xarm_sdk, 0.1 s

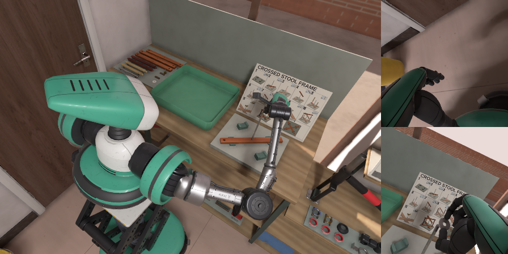R 600 -353 1137, 36 27 -89, 93 -5 36, 10, tips 17 29 106, 18 64 109, 7 45 63, -10 43 56, -22 42 51. L -5 334 321, 5 -47 -88, 40 -80 45, 96, tips 15 12 123, 21 -106 124, 4 -106 125, -13 -107 122, -28 -104 102. Base. Camera -243 -449 1829, 57 34 -75, 56 -83 6
right.set_servo_cartesian([600.1, -352.8, 1137.3, 158.0, -15.8, 93.4])
right.set_gripper_position(87)
right.move_thumb(17.0, 29.5, 106.0)
right.move_index(17.6, 64.1, 108.6)
right.move_middle(6.5, 44.6, 62.7)
right.move_ring(-9.9, 42.8, 55.6)
right.move_little(-21.9, 42.0, 50.9)
left.set_servo_cartesian([-4.7, 333.7, 321.0, 153.1, 8.5, 22.4])
left.set_gripper_position(850)
left.move_thumb(15.1, 12.0, 123.1)
left.move_index(21.1, -105.7, 124.2)
left.move_middle(4.0, -106.2, 125.3)
left.move_ring(-12.5, -106.9, 121.5)
left.move_little(-28.1, -104.4, 102.2)
base.move(0.0, 0.0, 0.0)

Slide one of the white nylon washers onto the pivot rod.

right.set_servo_cartesian([594.7, -366.8, 1138.7, 158.5, -12.0, 93.3])
right.set_gripper_position(0)
right.move_thumb(17.0, 31.5, 105.0)
right.move_index(18.6, 58.1, 105.6)
right.move_middle(6.5, 44.1, 63.3)
right.move_ring(-10.0, 42.6, 55.7)
right.move_little(-21.6, 42.0, 50.9)
left.set_servo_cartesian([-4.8, 333.9, 321.0, 153.1, 8.4, 22.4])
base.move(-0.2, -0.1, 0.0)
